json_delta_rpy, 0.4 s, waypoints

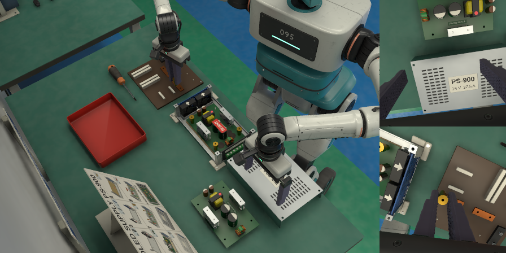R 343 -313 101, 1 0 -100, 1 -100 0, 16. L 519 191 167, 0 0 -100, -26 -97 0, 128. Base. Camera 1035 475 1267, -40 -43 -81, -65 75 -8

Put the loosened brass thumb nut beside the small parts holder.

{"right": {"position": {"x": -60.7, "y": -7.2, "z": -41.1}, "rotation": {"roll": 0.0, "pitch": 0.6, "yaw": -13.6}, "grip": 0.00}, "left": {"position": {"x": -0.1, "y": 0.0, "z": -0.2}, "rotation": {"roll": 0.1, "pitch": 0.0, "yaw": 0.0}}}
